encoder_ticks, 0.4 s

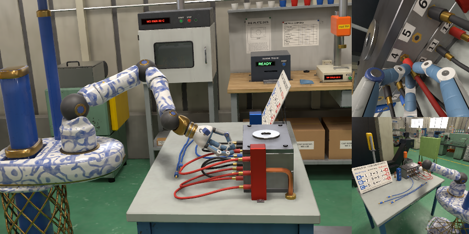R joints -38 70 -68 120 155 60 71, 658 -129 957, 88 -12 -46, -46 5 -89, 6, tips 0 -8 145, 11 6 146, -11 6 146. Torso joints 559. Base. Camera 535 -1761 1525, -4 97 -26, 100 3 -6
1616,2843,1273,3414,3813,2726,2857,6,0,-8,145,11,6,146,-11,6,146,559,0,0,2048

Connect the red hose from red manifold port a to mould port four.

1623,2846,1277,3392,3814,2712,2861,16,0,11,133,-16,-10,125,16,-10,125,559,0,0,2048
